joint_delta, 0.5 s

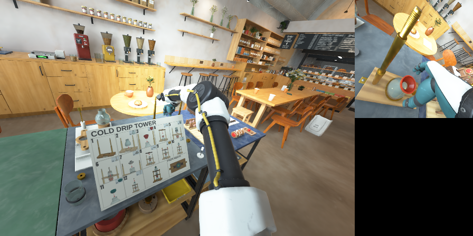R joints -39 129 54 137 -33 13, 544 -703 921, -3 0 -100, 81 -59 -2, 84, tips 15 -3 124, 24 97 125, 6 96 126, -10 40 66, -22 39 59. Torso joints 204. Base. Head -57 23. Camera 132 -84 1323, 42 -77 -47, -83 -54 15

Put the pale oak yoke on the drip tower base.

R736432689107334879512t500490499i500509499m500510500r500500500l500500500 B500500500 E500500
